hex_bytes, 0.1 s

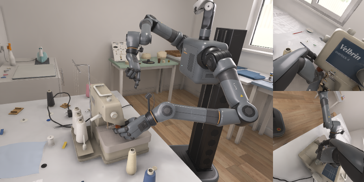R -25 312 910, -42 91 7, 52 30 -80, 0, tips 35 77 95, 30 110 121, 6 40 65, -13 38 60. L -49 450 646, -73 50 47, 43 -19 88, 9, tips 17 -29 123, 25 -63 124, 6 -44 67, -13 -41 59. Base. Camera 1312, 2 38 92, 100 -6 0

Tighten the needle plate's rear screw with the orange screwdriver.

800800800800800800FFF8008008008008008008008008008008008008008068047F97FE804EA8800800800800800800800800800800800800800800800
